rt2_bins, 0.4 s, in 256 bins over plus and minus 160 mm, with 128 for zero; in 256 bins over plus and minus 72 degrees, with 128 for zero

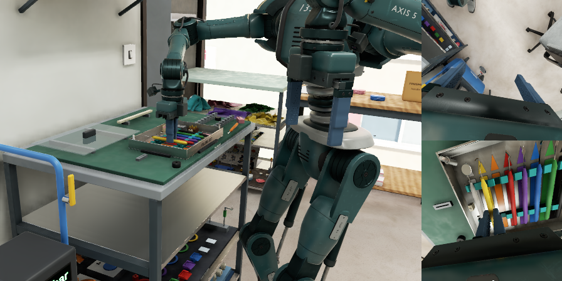R 433 -124 891, 0 0 -100, -69 -72 0, 9. L 360 478 1089, 0 0 -100, 0 100 0, 110. Base. Camera 725 993 1251, -34 -89 -30, -94 34 4

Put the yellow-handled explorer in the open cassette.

0 128 129 118 128 128 128 255 128 128 128 128 128 128 0 128 128 128
